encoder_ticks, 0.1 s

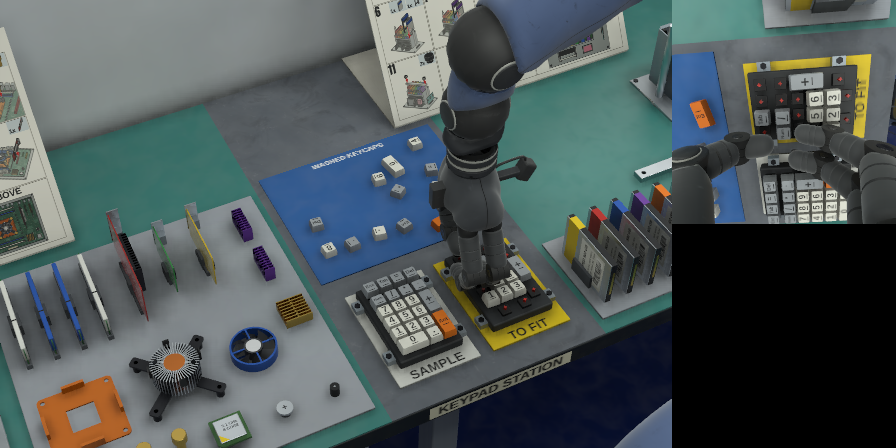R joints 116 13 -125 115 -54 12 8, 647 20 890, 0 0 -100, -100 1 0, 18, tips 0 -22 159, 15 20 160, -15 16 159. Torso joints 655. Camera -237 438 1964, 67 -19 -72, -31 -95 -3
3372,2197,621,3352,1434,2183,2140,18,0,-22,159,15,20,160,-15,16,159,655

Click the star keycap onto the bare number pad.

3374,2198,623,3351,1433,2187,2139,19,0,-22,158,15,21,160,-15,19,160,655
